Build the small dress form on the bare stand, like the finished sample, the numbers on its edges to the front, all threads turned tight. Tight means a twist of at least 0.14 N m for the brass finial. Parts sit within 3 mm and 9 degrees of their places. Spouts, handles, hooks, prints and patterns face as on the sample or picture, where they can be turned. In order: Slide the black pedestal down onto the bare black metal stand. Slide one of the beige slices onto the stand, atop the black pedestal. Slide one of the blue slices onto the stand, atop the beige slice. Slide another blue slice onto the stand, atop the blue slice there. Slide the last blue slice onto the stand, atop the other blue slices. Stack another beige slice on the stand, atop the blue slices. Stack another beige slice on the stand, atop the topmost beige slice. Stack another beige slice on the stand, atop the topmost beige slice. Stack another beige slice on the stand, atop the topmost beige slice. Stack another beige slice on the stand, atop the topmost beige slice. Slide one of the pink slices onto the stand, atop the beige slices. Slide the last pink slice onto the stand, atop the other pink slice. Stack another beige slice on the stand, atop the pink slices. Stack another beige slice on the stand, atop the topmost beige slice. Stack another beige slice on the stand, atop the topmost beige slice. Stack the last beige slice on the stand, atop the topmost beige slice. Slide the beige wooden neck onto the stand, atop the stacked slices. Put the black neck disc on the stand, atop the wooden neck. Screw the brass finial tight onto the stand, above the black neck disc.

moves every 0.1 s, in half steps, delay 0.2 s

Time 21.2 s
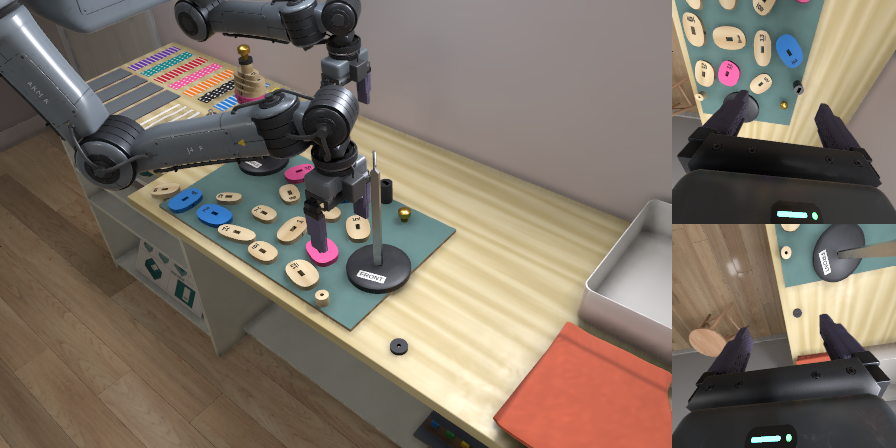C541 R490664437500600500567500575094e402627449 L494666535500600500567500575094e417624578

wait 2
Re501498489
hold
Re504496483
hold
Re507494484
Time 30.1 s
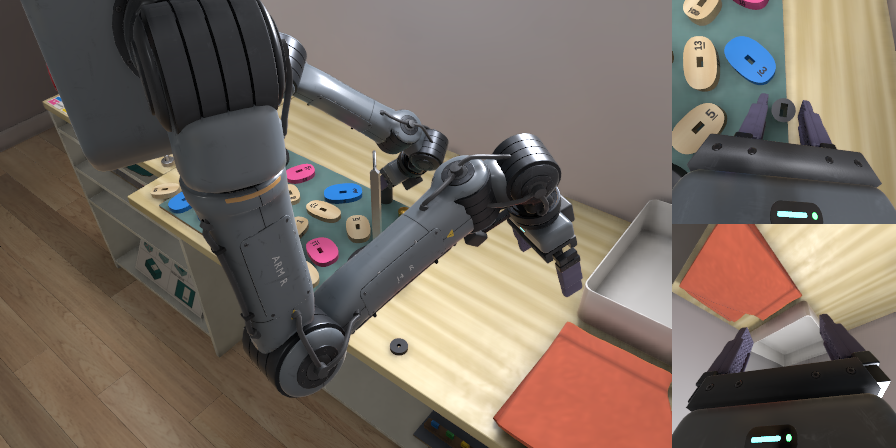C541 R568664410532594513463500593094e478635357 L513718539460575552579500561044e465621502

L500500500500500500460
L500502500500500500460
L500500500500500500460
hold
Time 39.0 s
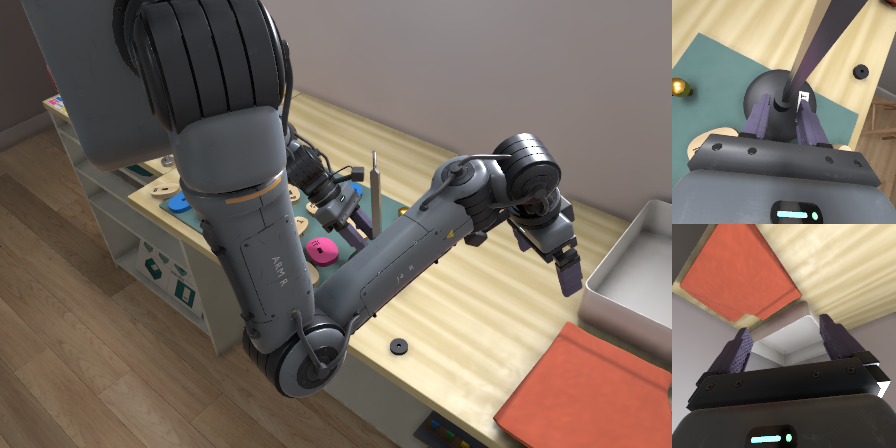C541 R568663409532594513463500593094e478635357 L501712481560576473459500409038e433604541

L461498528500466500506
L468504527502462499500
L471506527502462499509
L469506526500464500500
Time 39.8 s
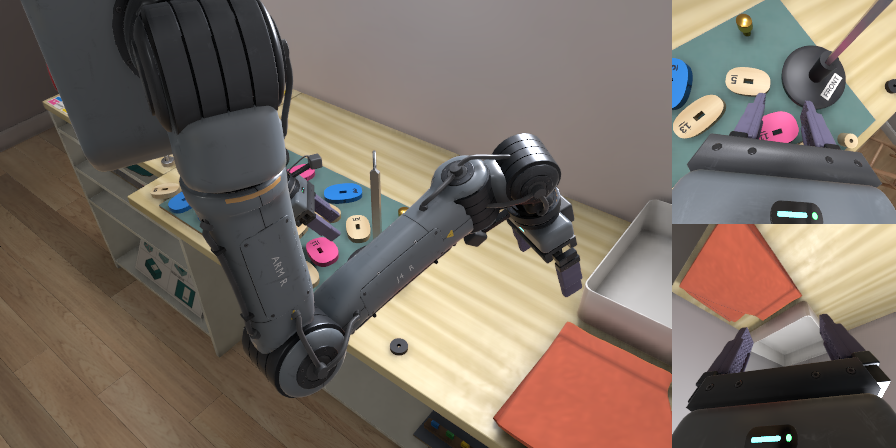C541 R568664410532594513463500593094e478635357 L483711494565576504507500400050e417605541

L468506527502462499500
L465506527500464500500
L468506527500464500505
L468506527500462500500
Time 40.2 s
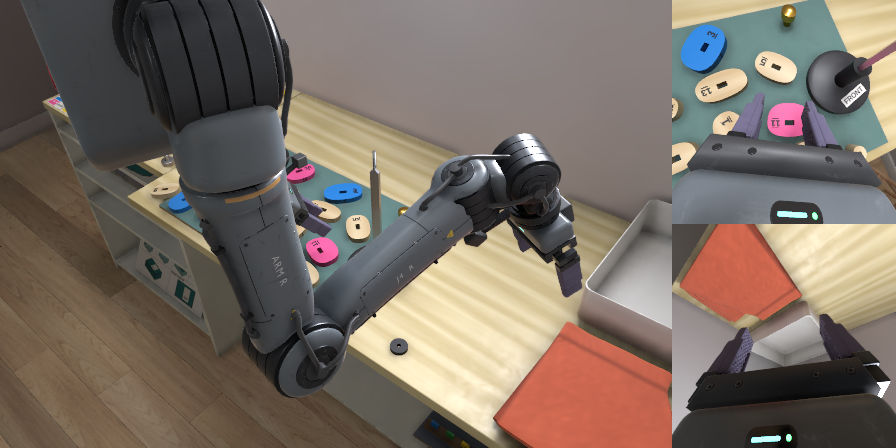C541 R568664409532594513463500593094e478635357 L476713500561576523535500406053e413609537

L465506524500462500503
L465506527502464499500
L467506526501464502500
L467508523501464502500
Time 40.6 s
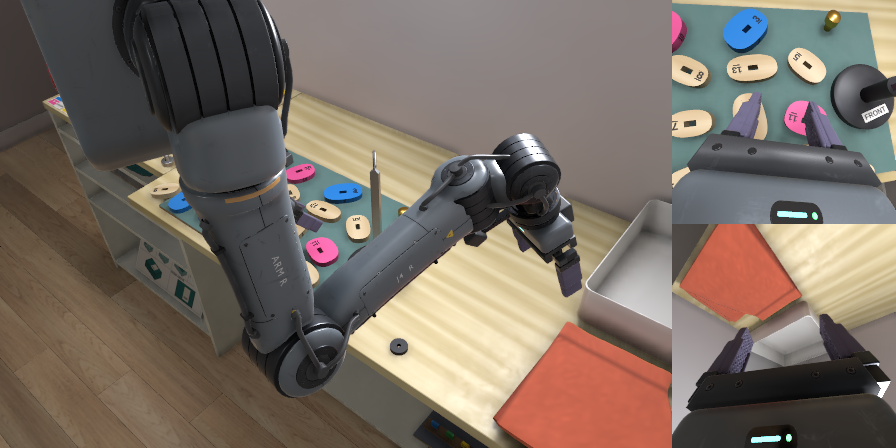C541 R568664409532594513463500593094e478635357 L469714505553576539560499420061e410612532

L468516521500466500505
L470522520500470500500
L476528518500476500500
L486532512500484500500
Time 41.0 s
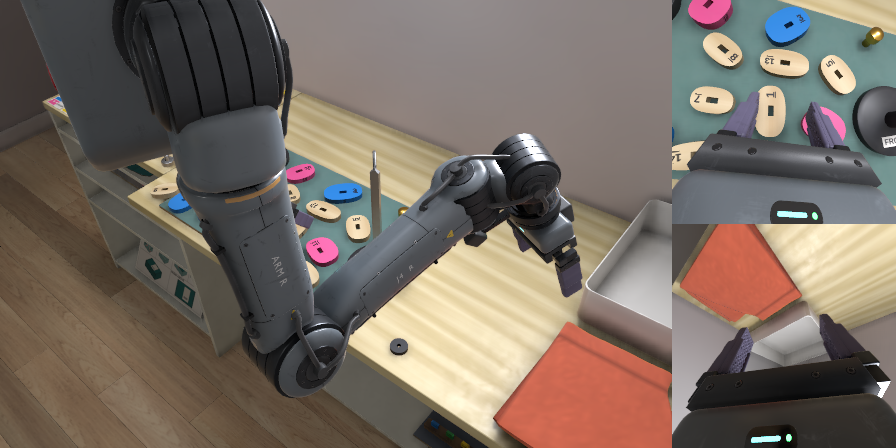C541 R568664409532594513463500593094e478635357 L461717511540576551579500438066e408615528

L491526505500490500500
hold
hold
L501500502
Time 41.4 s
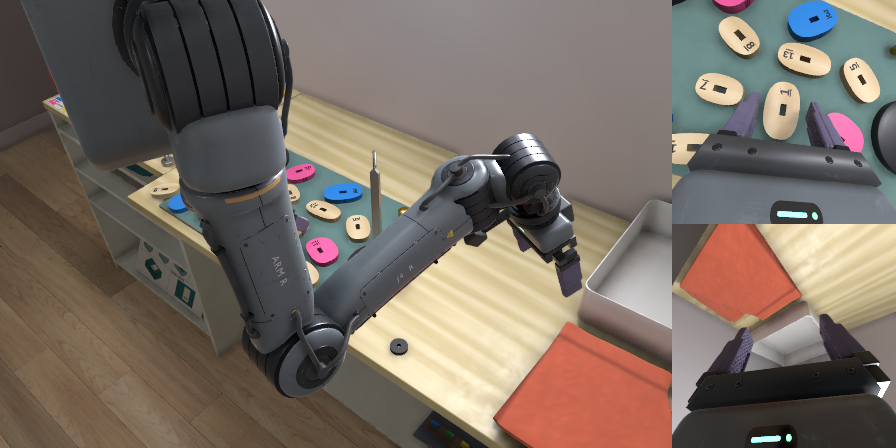C541 R568664409532594513463500593094e478635357 L458722513535576556585500448066e407618524

hold
L501506502
L501516502
L502522499
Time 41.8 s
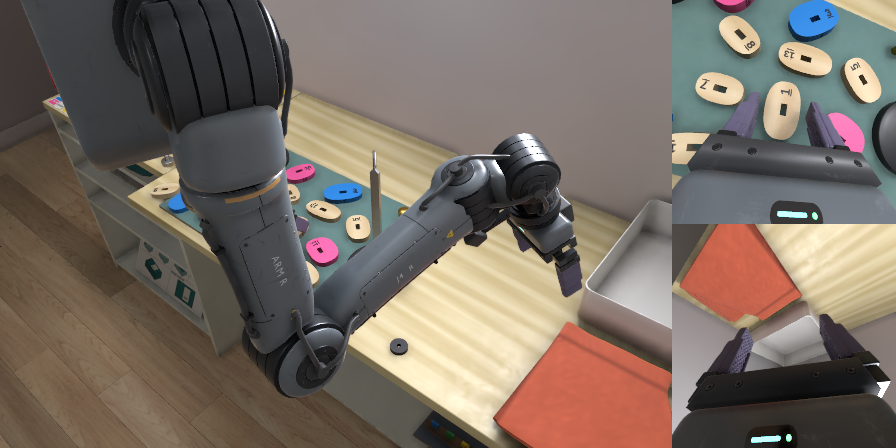C541 R568664409532594513463500593094e478635357 L458723513535576556585500448066e407618523

L502522499500502500500
L500516500
hold
hold
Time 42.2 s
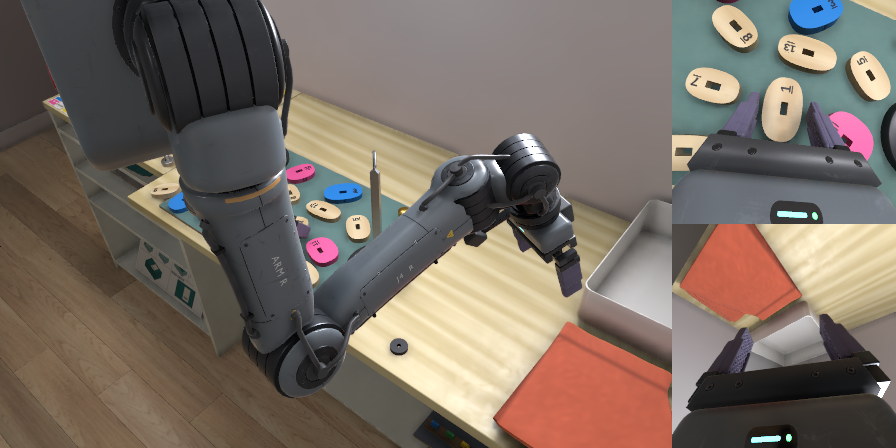C541 R568664409532594513463500593094e478635357 L459727513535575555585500447066e408620521

L500500500500500500460
L500500500500500500460
L500500500500500500460
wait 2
L500500500500500500460
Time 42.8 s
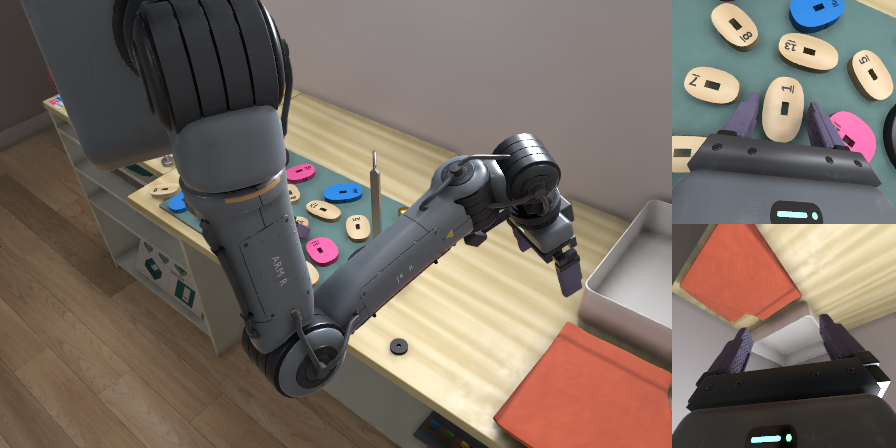C541 R568664409532594513463500593094e478635357 L459727513535576555585500447066e408620521

L500500500500500500490
L500500500500500500490
L500498500500500500490e507498505
L500484500
L503464500500502500500
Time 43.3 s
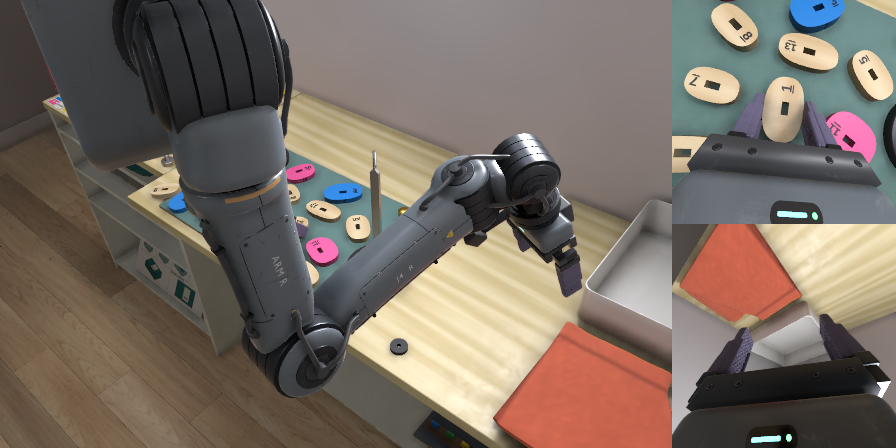C541 R568664409532594513463500593094e478635357 L459727513535576555585500447053e408620521

L509440495500510500500
L519422489500520500500
L531420484502528499500
L536424480502534499500
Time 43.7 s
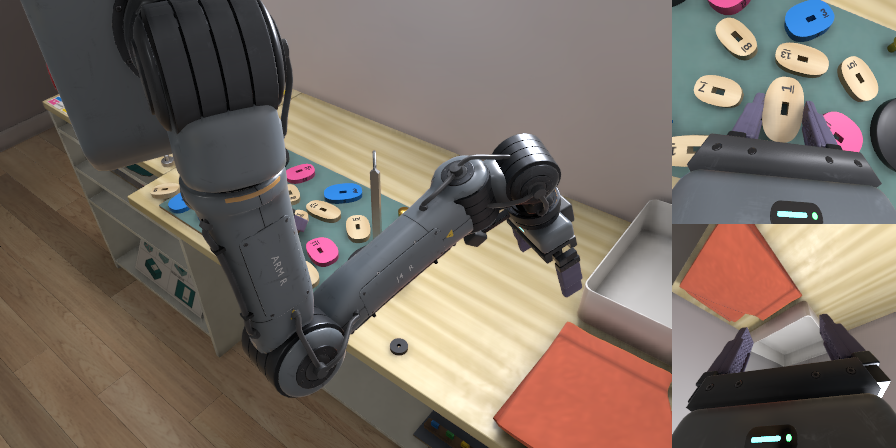C541 R568664409532594513463500593094e478635357 L459720512537576554583500444053e408617526

L536428477502538499500
L536430477500538500500
L539430478500538500500
L536430477500538500500
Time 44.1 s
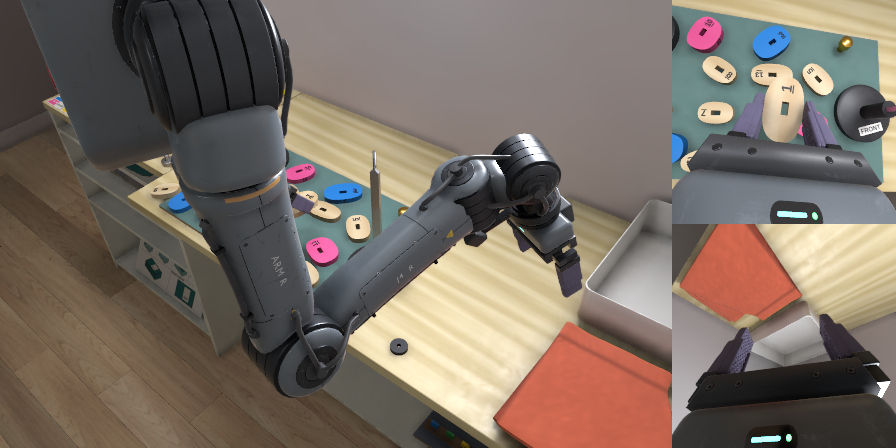C541 R568664409532594513463500593094e478635357 L466703508549576544567500426053e407609535

L535430476499538498500e504446541
L535432476499538498500
L535432476500536500500
L532430476500536500500
